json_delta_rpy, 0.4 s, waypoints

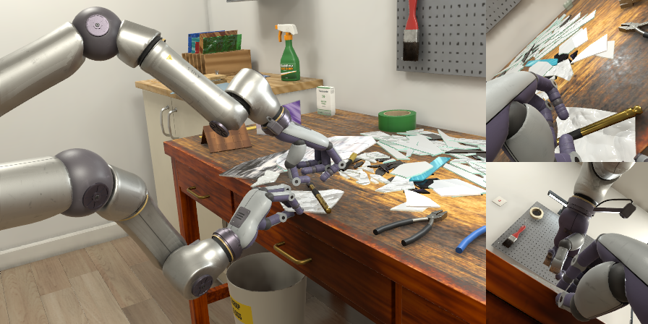R 672 243 1, 87 39 -31, 29 13 95, 0, tips 17 46 136, 23 62 138, 6 62 138, -12 58 133. L 743 284 30, 4 1 -100, -99 -10 -4, 3, tips 18 -33 113, 25 -69 114, 5 -36 98, -11 -30 88. Camera 425 -696 392, 16 95 -28, 98 -19 -8

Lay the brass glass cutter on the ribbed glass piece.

{"right": {"position": {"x": 0.2, "y": 0.0, "z": -0.2}, "rotation": {"roll": -0.1, "pitch": 0.1, "yaw": 0.0}, "thumb": {"thumb_x": 0.0, "thumb_y": 7.0, "thumb_z": -2.0}, "index": {"index_x": 0.0, "index_y": -5.0, "index_z": -1.0}, "middle": {"middle_x": 0.0, "middle_y": -2.0, "middle_z": -1.0}, "ring": {"ring_x": -0.1, "ring_y": -0.1, "ring_z": 0.0}}, "left": {"position": {"x": -1.8, "y": 1.2, "z": 2.6}, "grip": 0.07, "thumb": {"thumb_x": 0.0, "thumb_y": 5.0, "thumb_z": 1.0}, "index": {"index_x": 1.0, "index_y": -6.0, "index_z": 0.0}, "middle": {"middle_x": 0.0, "middle_y": -0.1, "middle_z": -0.7}, "ring": {"ring_x": 0.0, "ring_y": 0.2, "ring_z": -0.5}}}
